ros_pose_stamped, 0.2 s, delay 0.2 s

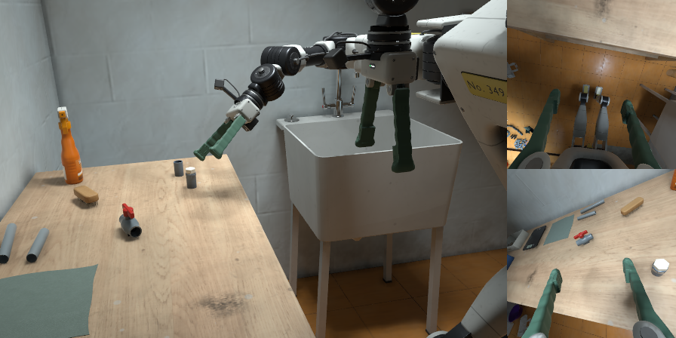R 676 -359 136, 71 37 -60, 22 -93 -31, 124. L 427 77 246, 0 0 -100, 0 -100 0, 124. Camera 768 758 483, -17 -93 -33, -98 19 -4
right_pose: {position: {x: 0.6765, y: -0.3594, z: 0.1362}, orientation: {x: -0.893, y: -0.035, z: -0.408, w: 0.189}}
right_gripper: {position: 0.1240}
left_pose: {position: {x: 0.4271, y: 0.0767, z: 0.2459}, orientation: {x: -1.000, y: 0.000, z: 0.000, w: 0.000}}
left_gripper: {position: 0.1240}

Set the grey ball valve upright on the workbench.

right_pose: {position: {x: 0.6947, y: -0.3295, z: 0.1422}, orientation: {x: -0.886, y: -0.082, z: -0.429, w: 0.158}}
left_pose: {position: {x: 0.4269, y: 0.0766, z: 0.2460}, orientation: {x: -1.000, y: 0.000, z: 0.000, w: 0.000}}
